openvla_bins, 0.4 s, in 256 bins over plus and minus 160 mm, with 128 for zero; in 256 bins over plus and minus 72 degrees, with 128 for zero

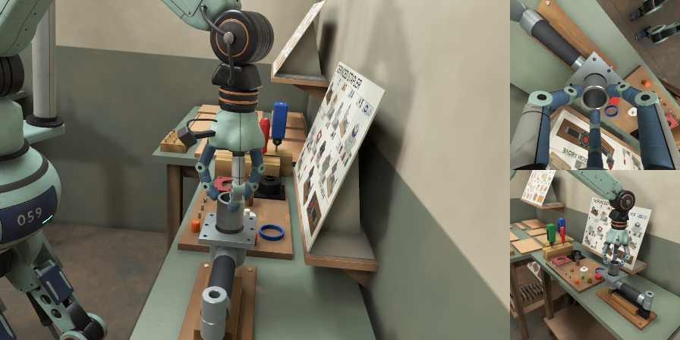R -39 43 646, -9 92 37, -19 -38 91, 40, tips 0 -28 146, 24 14 146, -24 14 146. Base. Camera 466, 8 -93 -37

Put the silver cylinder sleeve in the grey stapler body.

128 130 130 128 128 128 46 128 128 128 128 128 128 128 128 128 128 128 128
